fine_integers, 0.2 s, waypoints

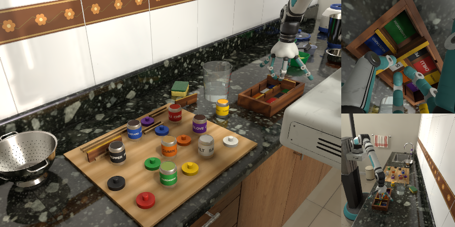R 506 -489 938, 2 4 -100, -1 100 4, 22, tips 0 -19 147, 113 -37 129, 11 15 146, -11 15 147, -108 -35 134. Base. Camera -30 664 1463, 63 -60 -50, -70 -71 -3
50635,-48866,93760,-93,31220,554,2171,0,-1883,14658,11264,-3676,12930,1106,1527,14626,-1136,1507,14671,-10770,-3511,13384,0,0,0

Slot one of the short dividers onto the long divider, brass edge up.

50483,-48427,94001,16,31244,673,2167,0,-1927,14615,11209,-3672,12983,1104,1510,14627,-1137,1489,14673,-11303,-3710,12954,-1,0,0
